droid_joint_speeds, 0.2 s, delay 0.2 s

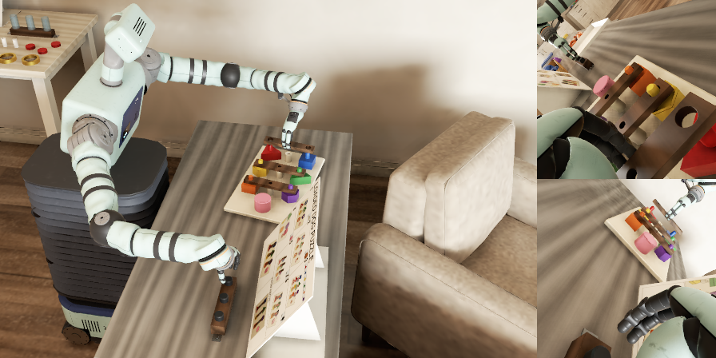R joints 51 74 -22 62 147 -109 -46, 544 -458 78, 0 1 -100, 23 97 1, 42, tips 13 12 105, 18 67 106, 3 66 106. L joints 81 40 -40 57 134 -109 -36, 626 146 92, -1 0 -100, 17 98 0, 24, tips 13 -20 104, 18 -57 105, 3 -57 106. Torso joints 145. Base. Camera 814 -1521 1260, -12 78 -62, 99 16 1

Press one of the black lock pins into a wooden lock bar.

[-0.03, 0.01, 0.01, 0.07, -0.02, 0.04, 0.03, 0.47, 0.000, 0.000, 0.000, 0.000, 0.000, 0.000, 0.000, 0.000, 0.000, -0.01, 0.01, 0.01, -0.02, 0.00, -0.01, -0.02, 0.88, 0.000, 0.000, 0.000, 0.000, 0.000, 0.000, 0.000, 0.000, 0.000, 0.000, 0.000, 0.000, 0.00]
